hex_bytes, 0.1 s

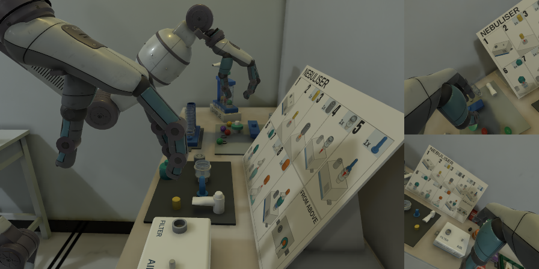R -107 159 319, 0 100 0, 100 0 -8, 119, tips 21 -14 152, 30 130 154, 6 130 155. L 110 215 885, 1 100 1, -100 0 5, 37, tips 22 -30 153, 30 -86 155, 6 -87 154. Base. Camera 1187, -1 38 93, 100 2 0

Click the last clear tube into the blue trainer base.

80080080080080080000080080080080080080080080080080B6DF854800800800B07800800800800800800800800800800800800
